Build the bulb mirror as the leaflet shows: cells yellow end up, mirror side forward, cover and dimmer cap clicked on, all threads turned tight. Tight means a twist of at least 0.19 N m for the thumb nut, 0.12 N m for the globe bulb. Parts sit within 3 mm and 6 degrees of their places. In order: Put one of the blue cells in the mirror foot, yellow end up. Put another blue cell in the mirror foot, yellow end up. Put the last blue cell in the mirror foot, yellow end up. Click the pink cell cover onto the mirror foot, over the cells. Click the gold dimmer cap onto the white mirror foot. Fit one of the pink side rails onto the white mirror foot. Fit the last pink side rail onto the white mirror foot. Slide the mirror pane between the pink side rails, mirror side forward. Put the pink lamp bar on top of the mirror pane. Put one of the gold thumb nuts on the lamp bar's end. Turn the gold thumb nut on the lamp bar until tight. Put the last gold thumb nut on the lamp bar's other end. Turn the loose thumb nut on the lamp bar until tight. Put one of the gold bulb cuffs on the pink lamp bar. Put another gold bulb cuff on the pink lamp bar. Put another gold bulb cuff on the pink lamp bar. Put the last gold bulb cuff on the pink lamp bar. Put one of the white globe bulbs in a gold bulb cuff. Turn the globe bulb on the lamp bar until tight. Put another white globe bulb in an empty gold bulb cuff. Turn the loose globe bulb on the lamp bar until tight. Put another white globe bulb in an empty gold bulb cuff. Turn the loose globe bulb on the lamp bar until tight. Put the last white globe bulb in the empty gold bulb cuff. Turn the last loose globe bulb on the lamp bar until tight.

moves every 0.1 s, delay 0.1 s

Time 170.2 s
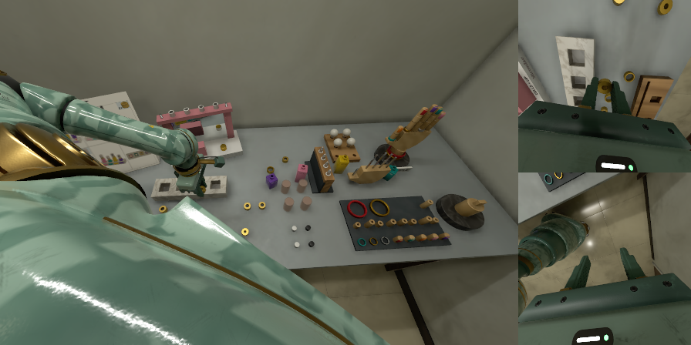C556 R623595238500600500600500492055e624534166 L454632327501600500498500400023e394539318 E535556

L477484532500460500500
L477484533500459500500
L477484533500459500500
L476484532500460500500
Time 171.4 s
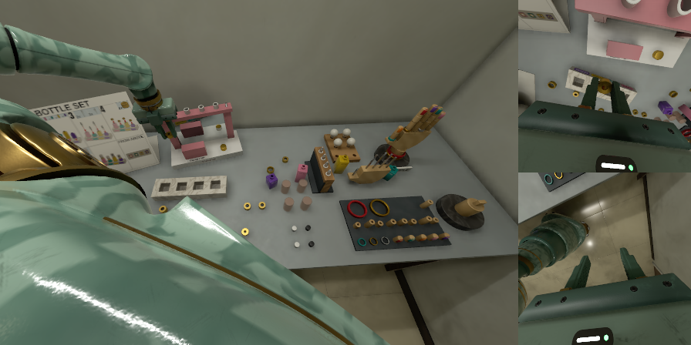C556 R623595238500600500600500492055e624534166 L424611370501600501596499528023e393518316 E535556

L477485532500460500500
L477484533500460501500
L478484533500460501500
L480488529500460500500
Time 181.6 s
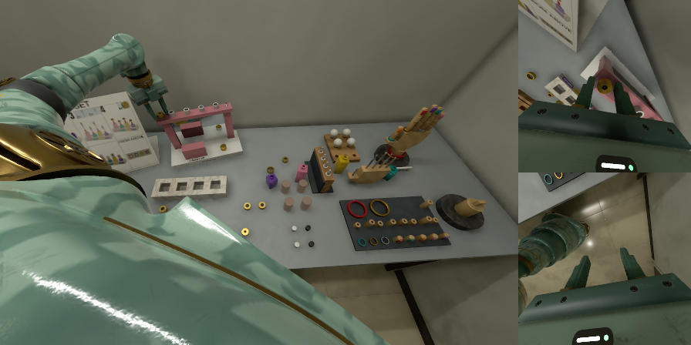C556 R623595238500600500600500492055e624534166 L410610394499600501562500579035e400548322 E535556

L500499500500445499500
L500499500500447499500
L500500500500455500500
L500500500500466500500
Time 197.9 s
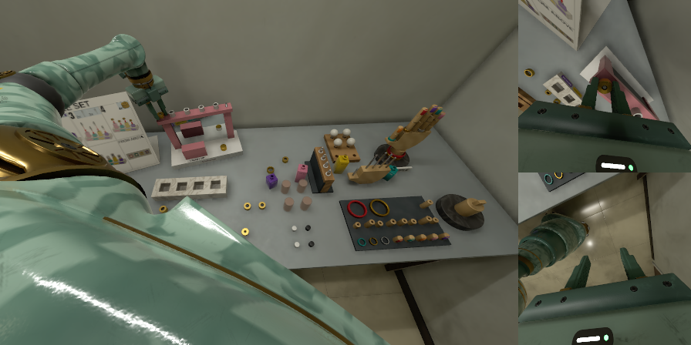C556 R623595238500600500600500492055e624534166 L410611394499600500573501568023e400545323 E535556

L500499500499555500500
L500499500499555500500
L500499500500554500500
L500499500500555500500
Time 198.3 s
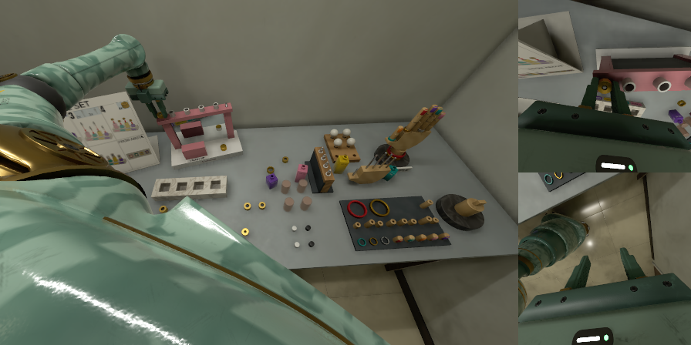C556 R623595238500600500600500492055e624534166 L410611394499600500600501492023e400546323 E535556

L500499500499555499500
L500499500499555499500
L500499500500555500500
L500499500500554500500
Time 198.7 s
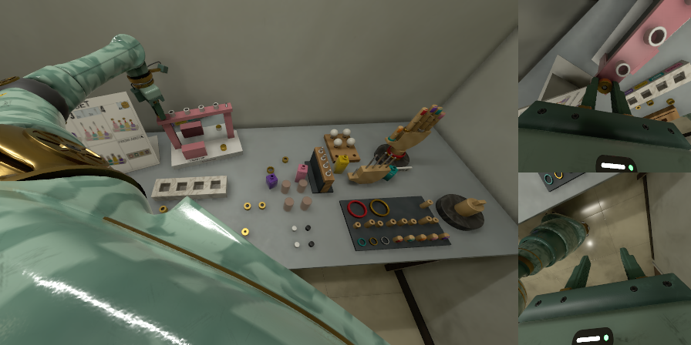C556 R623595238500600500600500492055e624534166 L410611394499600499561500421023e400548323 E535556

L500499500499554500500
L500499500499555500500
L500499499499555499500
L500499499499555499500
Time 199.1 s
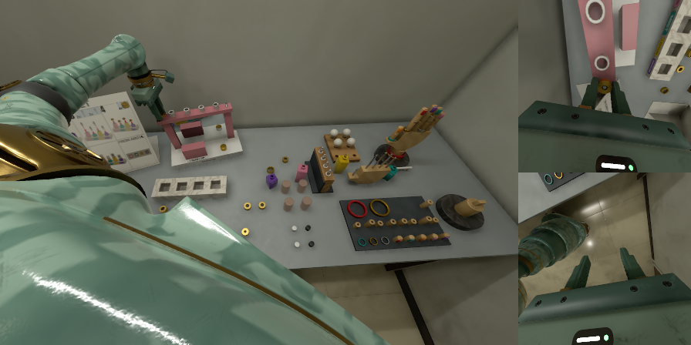C556 R623595238500600500600500492055e624534166 L410611394498600499484499401023e401549323 E535556

L500499499499555500500
L500499499500554500500
L500499499499554500500
L500499500499555500500
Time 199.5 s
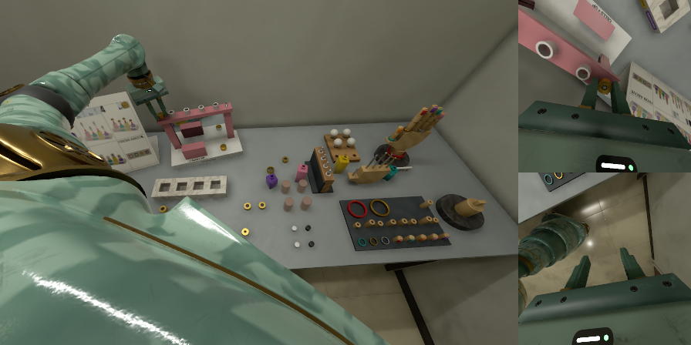C556 R623595238500600500600500492055e624534166 L410611394499600499417498445023e401551323 E535556

L500499500499553500500
L500499499500546500500
L500499499500537500500
L500499499499521500500
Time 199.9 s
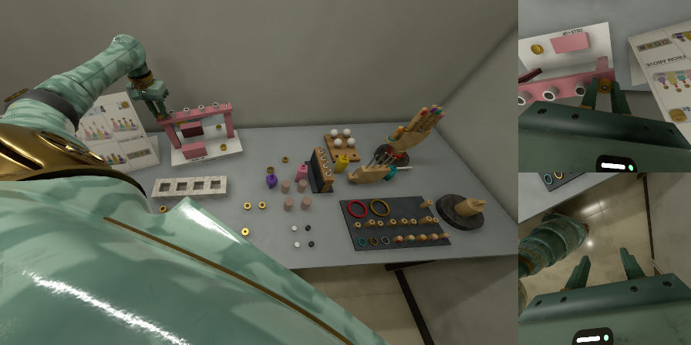C556 R623595238500600500600500492055e624534166 L410611394498600499402498519023e401553322 E535556

hold
L500499500500501500500
hold
hold
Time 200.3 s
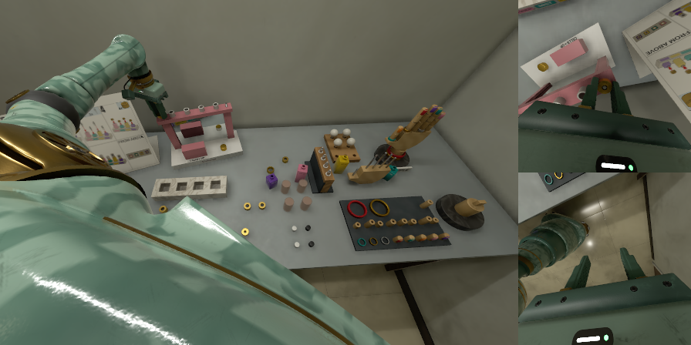C556 R623595238500600500600500492055e624534166 L410611394498600499407498537023e402553323 E535556

L500499499500499500512
L500499499500497500500
L500499500500486500500
L500499500500472500500
L500500500501458500500
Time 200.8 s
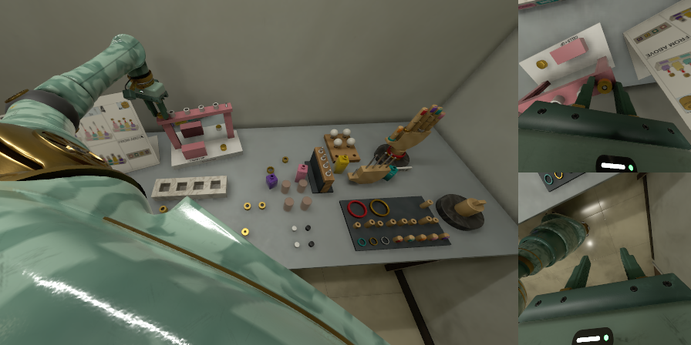C556 R623595238500600500600500492055e624534166 L410611394498600499404498528035e402553323 E535556

L500500500501450500500
L500499499500446500500
L500499499500445501500
L500500500501445501500
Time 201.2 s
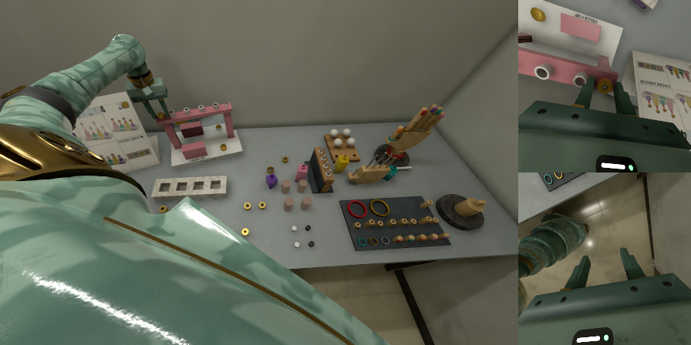C556 R623595238500600500600500492055e624534166 L410611394499600499409498459035e401551323 E535556

L500500500501445501500
L499499499500445500500
L499499499500445500500
L500500500501445500500
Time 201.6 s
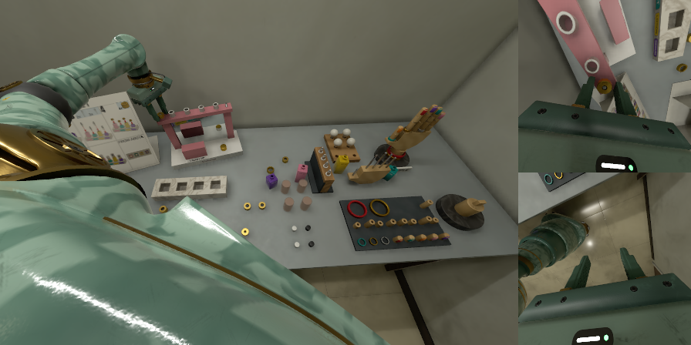C556 R623595238500600500600500492055e624534166 L410611394498600499469498405035e401549323 E535556

L501500500501445501500
L500500499500445501500
L500499500500445500500
L500499500501445500500
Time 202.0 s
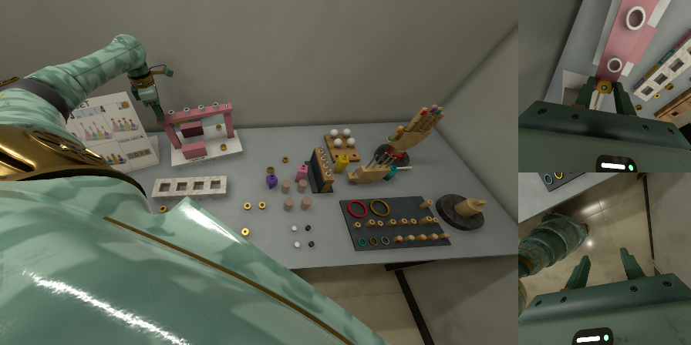C556 R623595238500600500600500492055e624534166 L410611394498600499549500413035e400548323 E535556

L500499500501445501500
L500500499500445500500
L500500500500445500500
L500499500501445500500
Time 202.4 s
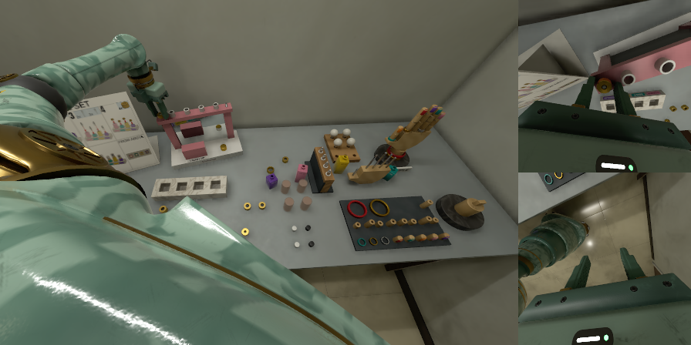C556 R623595238500600500600500492055e624534166 L410611394498600499598502478035e400546323 E535556

L500500499501445501500
L499499499501445501500
L500499500501445500500
L500499500501445500500
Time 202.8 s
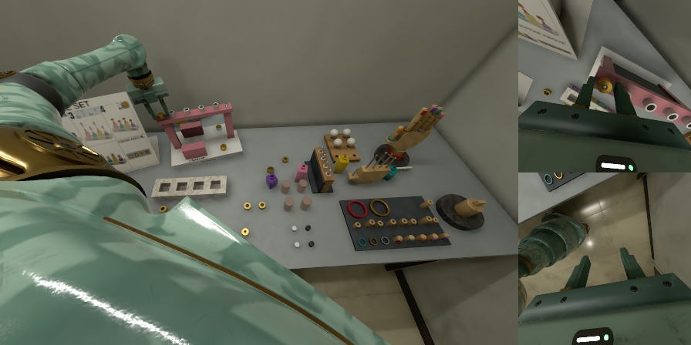C556 R623595238500600500600500492055e624534166 L410611394498600499582502558035e400545323 E535556

L500500500500446500500
L500500500500446500500
L500500500501446500500
L500499500501454501500
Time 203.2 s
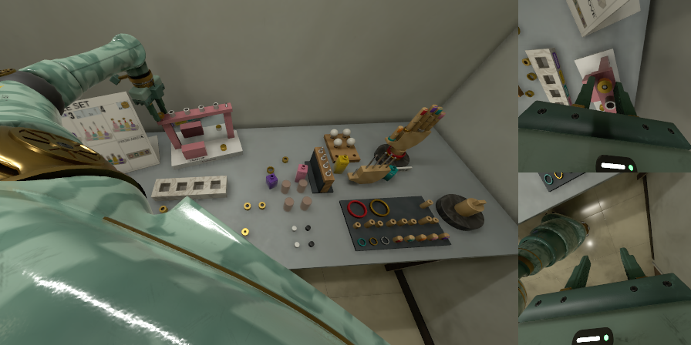C556 R623595238500600500600500492055e624534166 L410611394498600499513502599035e400545324 E535556

L500499499500465500500
L500500500500481500500
L500500500500494500500
hold
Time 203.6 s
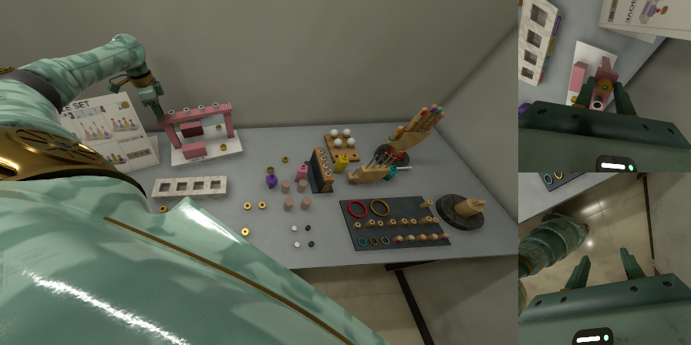C556 R623595238500600500600500492055e624534166 L410611394498600499461500592035e400544324 E535556

hold
L500499500500500500465
hold
L500500500500503500500
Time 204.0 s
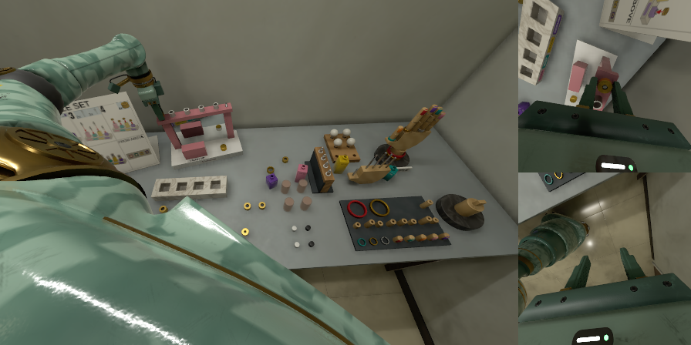C556 R623595238500600500600500492055e624534166 L410611394498600499460501592023e400544324 E535556

L500500499500514500500
L500500499500527500500
L500500500500538500500
L500500500500546499500
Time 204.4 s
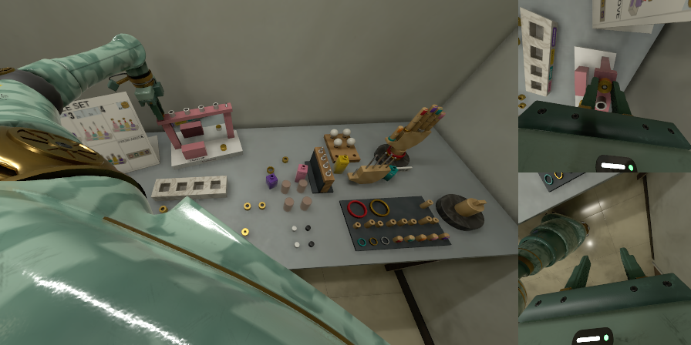C556 R623595238500600500600500492055e624534166 L410611394498600499487501599023e400544324 E535556

L500500500499549499500
L500500500499549499500
L500500500499549500500
L500500500499549500500
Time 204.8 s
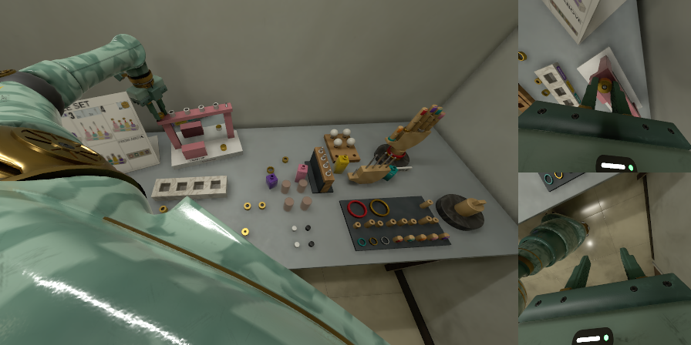C556 R623595238500600500600500492055e624534166 L410611394498600499557501582023e400545324 E535556

L500500499499550500500
L500500499499550500500
L500500500499549499500
L500500500499549499500
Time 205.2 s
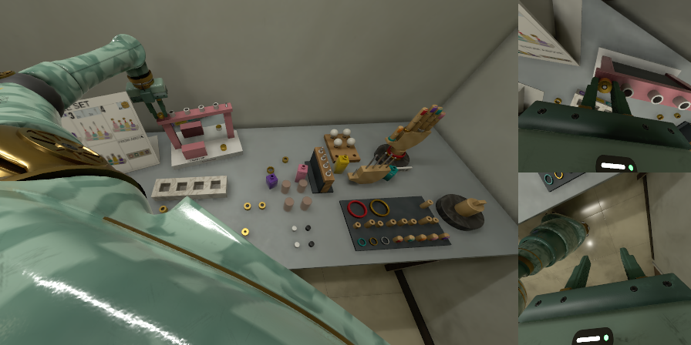C556 R623595238500600500600500492055e624534166 L410611394498600500598502521023e400545323 E535556

L500500500500549500500
L500500500500549500500
L500499500500550499500
L500499500499550499500
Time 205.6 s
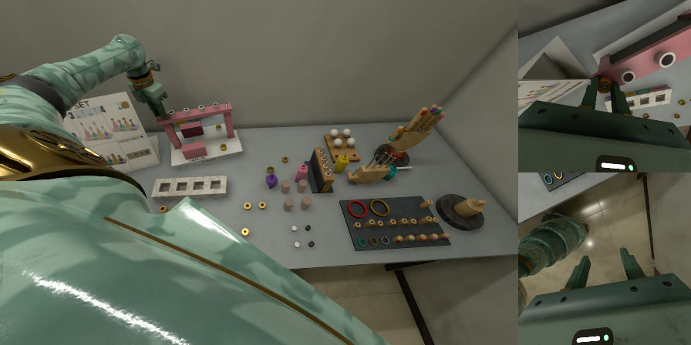C556 R623595238500600500600500492055e624534166 L410611394498600500586501449023e400546323 E535556

L500499500499549499500
L500499500499548499500
L500499499500542500500
L500499499500534500500
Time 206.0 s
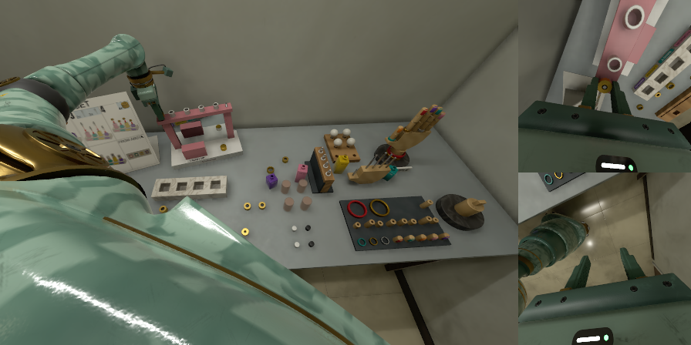C556 R623595238500600500600500492055e624534166 L410611394499600499531500405023e400548323 E535556

L500499499500528500500
L500499499499524500500
L500499499499522500500
L500499499499521500500
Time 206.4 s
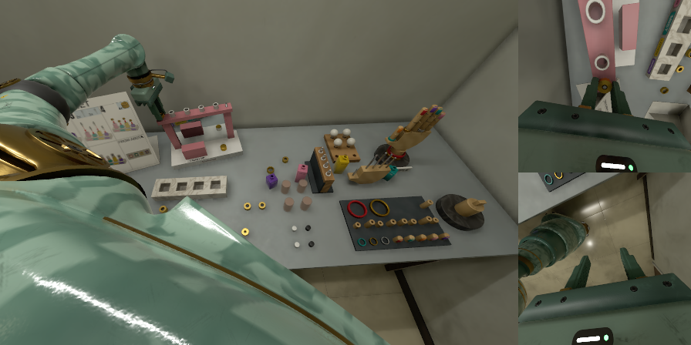C556 R623595238500600500600500492055e624534166 L410611394498600499490499400023e400548323 E535556

L500499499499516500500
L500499499500511500500
L500499500500499500500
hold
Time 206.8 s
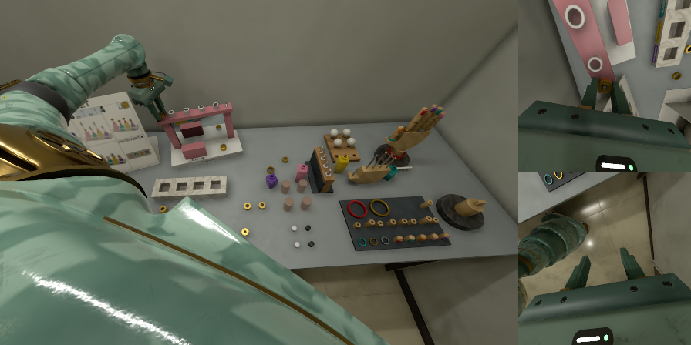C556 R623595238500600500600500492055e624534166 L410611394498600499471499404023e400549323 E535556

hold
hold
hold
L500499499500508500500
L500499499500516500500
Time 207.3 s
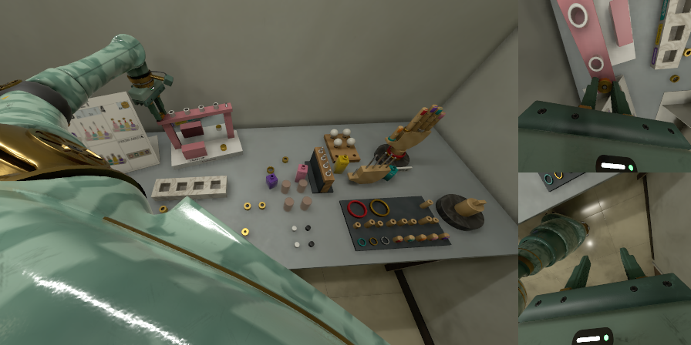C556 R623595238500600500600500492055e624534166 L410611394498600499473499404023e401549323 E535556

L500499499500512500500
L500499499500505500500
hold
hold
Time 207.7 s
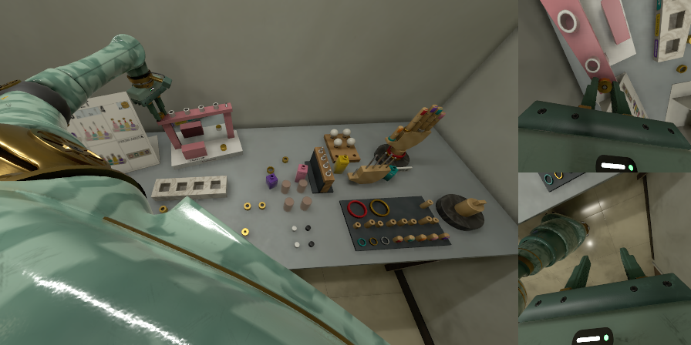C556 R623595238500600500600500492055e624534166 L410611394498600500460499408023e400549323 E535556

hold
L500499500500501500521
hold
hold
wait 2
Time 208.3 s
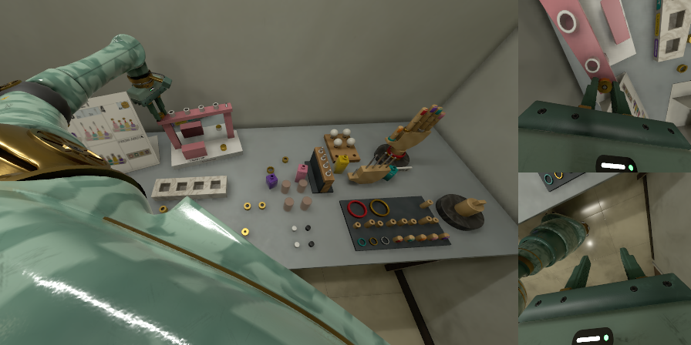C556 R623595238500600500600500492055e624534166 L410611394498600500460499408023e400549323 E535556

hold
L500499499
L500491499
L501481499500499500500
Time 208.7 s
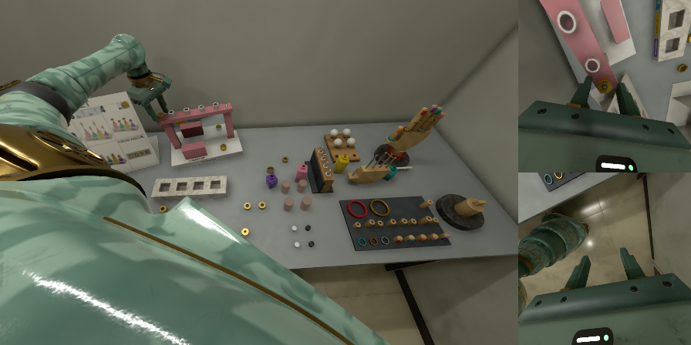C556 R623595238500600500600500492055e624534166 L410610394498600500460499409044e400549323 E535556

L511477493500493500500
L523479486500487500500
L535487479500481500500
L543496473499476499500
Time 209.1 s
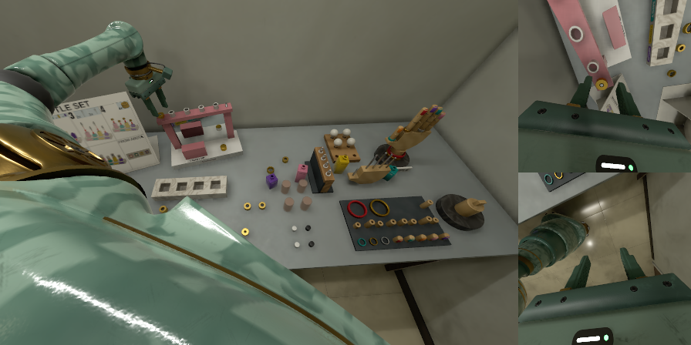C556 R623595238500600500600500492055e624534166 L415602391498600500469499405044e397542321 E535556

L545502469499475499500
L544506467499476499500
L541510465499475499500
L537514463500472499500
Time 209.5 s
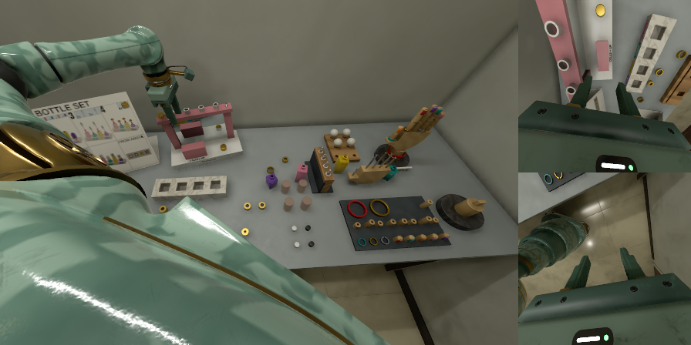C556 R623595238500600499600500492055e624534166 L433602379498600500504500400044e395535320 E535556

L533519461500471499500
L530522459499470499500
L528524458499471499500
L527525459499473500500
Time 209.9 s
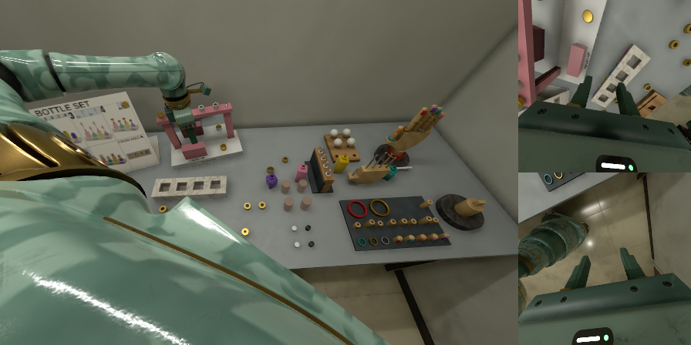C556 R623595238500600500600500492055e624534166 L448610362499600500545500411044e394535319 E535556

L527524459499474499500
L527524459500474499500
L527524459500474500500
L527524459500474500500
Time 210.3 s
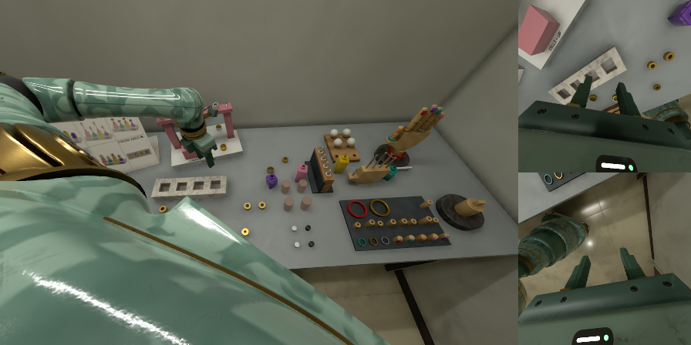C556 R623595238500600500600500492055e624534166 L459621344499600499577500436044e396545319 E535556

L527524459500473500500
L527524459500473500500
L527524460500473500500
L527524459500474499500
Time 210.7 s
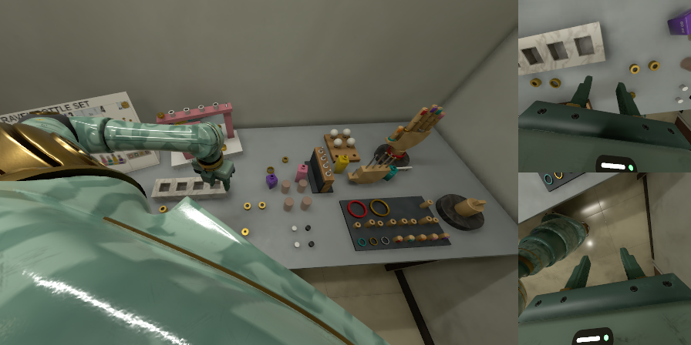C556 R623595238500600500600500492055e624534166 L471632326499600500596501471044e401563317 E535556

L526524459500474499500
L526524460500474500500e523543477
L525522463500475500500e523540475
L522519466500478500500
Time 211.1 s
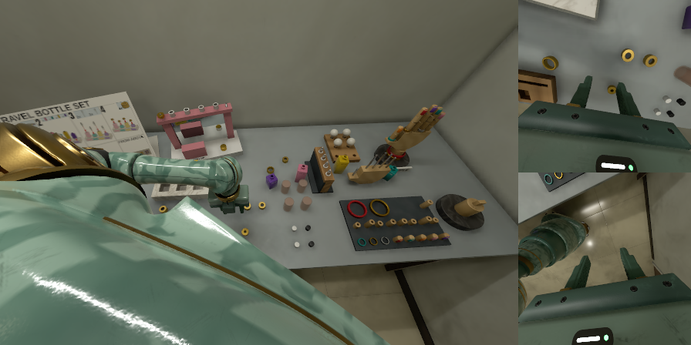C556 R623595238500600500600500492055e624534166 L483643309500600500600500510044e411582310 E535556

L516515475500484500500
L510510483500489499500
L505504492
L501501497500499500500
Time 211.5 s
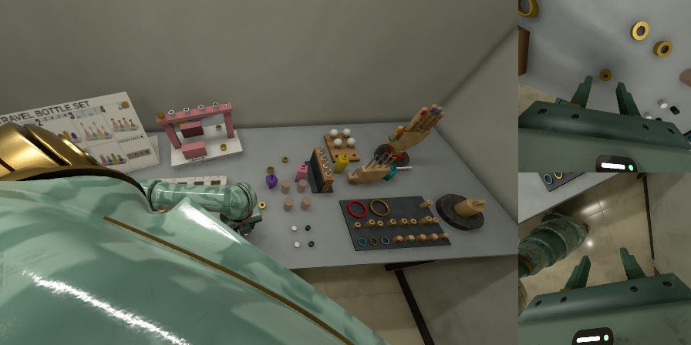C556 R623595238500600500600500492055e623534166 L490650298500600500594500535044e418593301 E535556

L500500500
hold
hold
hold
L499508502500499500500
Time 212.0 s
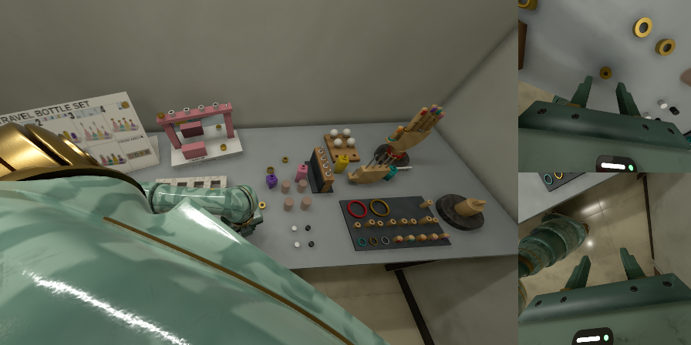C556 R623595238500600500600500492055e624534166 L490650297500600500593500536044e418593301 E535556

L499518505
L499521504
L499519503500499499500
L499514502
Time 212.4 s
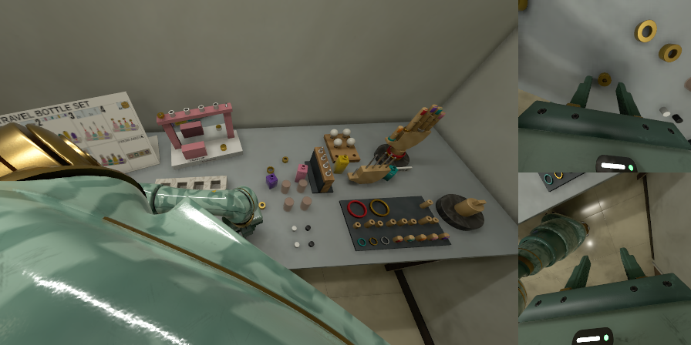C556 R623595238500600500600500492055e624534166 L490656298500600500593500537044e419594300 E535556

L499508501
L500503499
hold
hold
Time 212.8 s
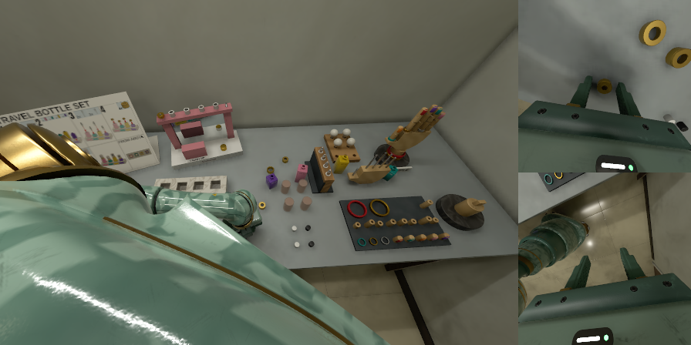C556 R623595238500600500600500492055e624534166 L490661299500600500593500538044e418594299 E535556

hold
L500500501500500500460
L500500501500500500460
L500500500500500500473
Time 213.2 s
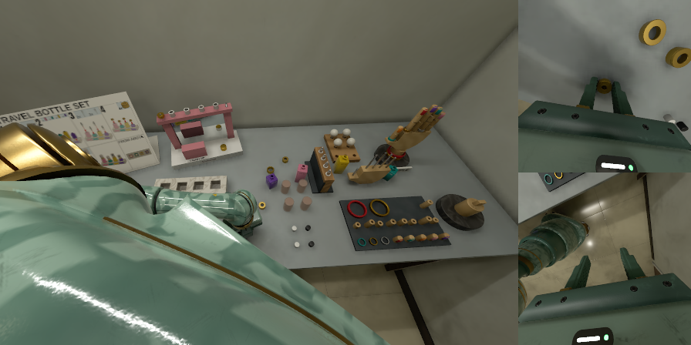C556 R623595238500600500600500492055e624534166 L490661299500600500593500538025e419594299 E535556

hold
hold
hold
L499494500
L499483500
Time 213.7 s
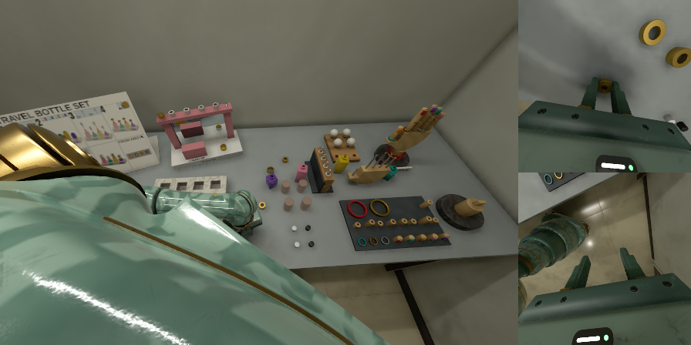C556 R623595238500600500600500492055e624534166 L490660299500600500593500537023e419594299 E535556

L498474509500498500500
L495469524500494500500
L492468536500490501500
L491470542499488501500
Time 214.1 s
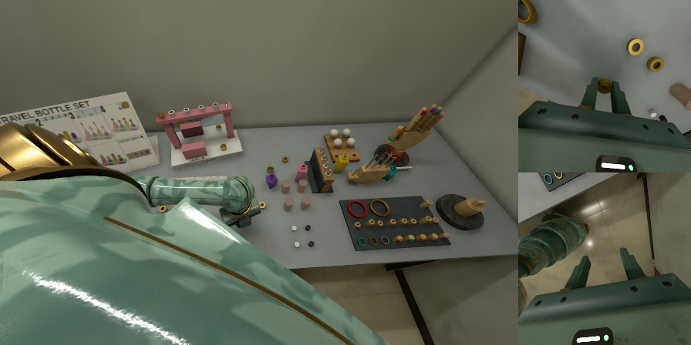C556 R623595238500600500600500492055e624534166 L488649306501600500590499543023e416591303 E535556

L491471544499488500500
L491472544500488500500
L490472545500488500500
L490472546500487500500
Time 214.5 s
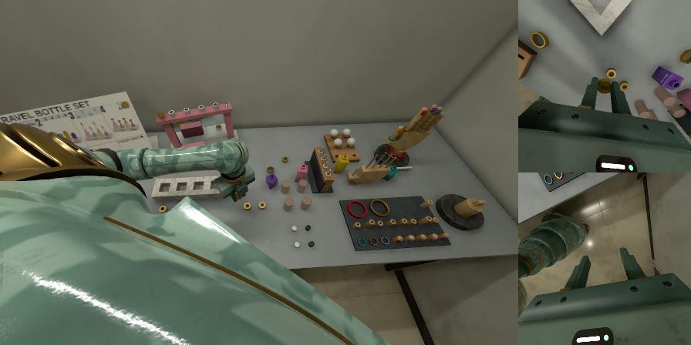C556 R623595238500600500600500492055e624534166 L485636325500600500581500559023e413582313 E535556

L491472545500487501500
L491471545501488501500
L490471545501488500500
L490472544500488500500
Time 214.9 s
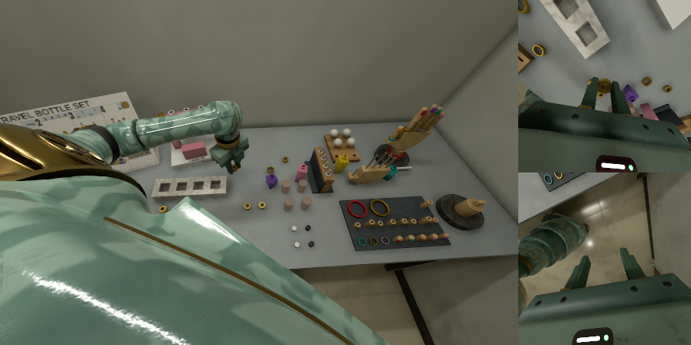C556 R623595238500600500600500492055e624534166 L481624345500600500568500573023e412572321 E535556

L490471544500488500500e506487513
L491471545501488500500
L491472545501487500500
L490473546501486501500
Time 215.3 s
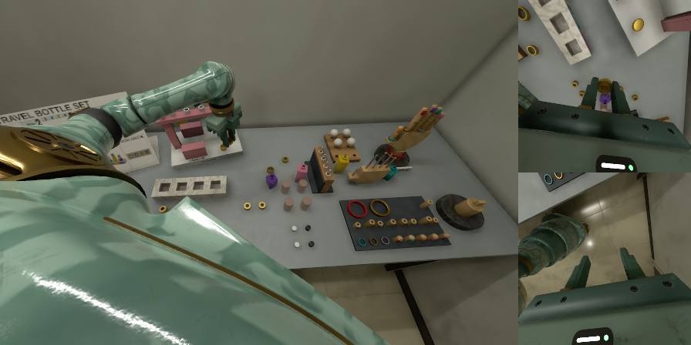C556 R623595238500600500600500492055e624534166 L477611364500600500553500585023e414565327 E535556

L490476548500486501500
L490482550501486500500
L490489551501487500500
L489496553501489500500e534500514
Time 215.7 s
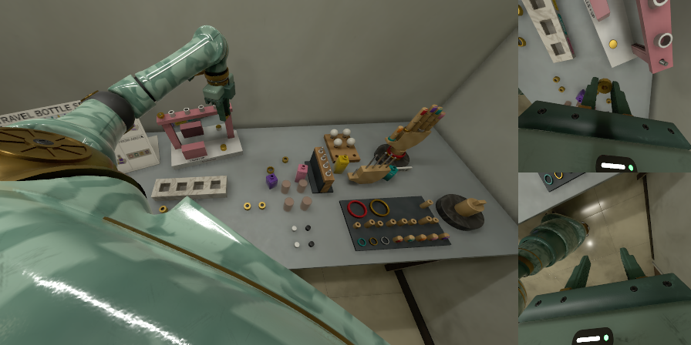C556 R623595238500600500600500492055e624534166 L472602385501600499534501594023e422560334 E535556

L490502551502490500500
L491506547502490501500
L492507538502491501500
L494505526502494501500
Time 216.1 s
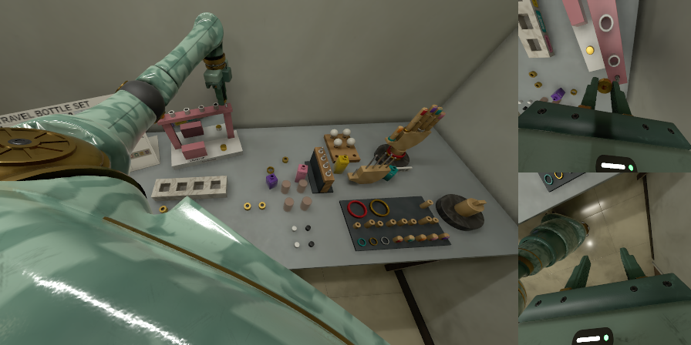C556 R623595238500600500600500492055e624534166 L468603406501600498519502598023e438558340 E535556

L497503515502497501500
L499501506
hold
L499501500501500501500
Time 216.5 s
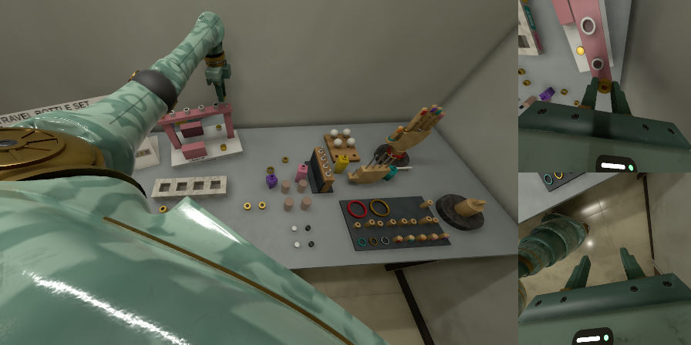C556 R623595238500600500600500492055e624534166 L467604412501600500514500599023e446554343 E535556

hold
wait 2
L501500499
L503501499
L504503498
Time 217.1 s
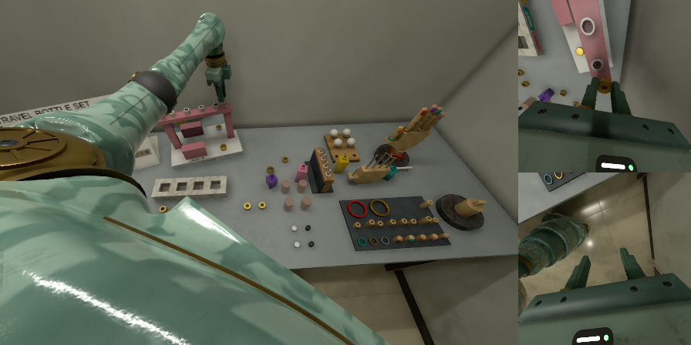C556 R623595238500600500600500492055e624534166 L467605412500600500514500599023e446555343 E535556

L504503498
L504503498
L504503498
L503504498
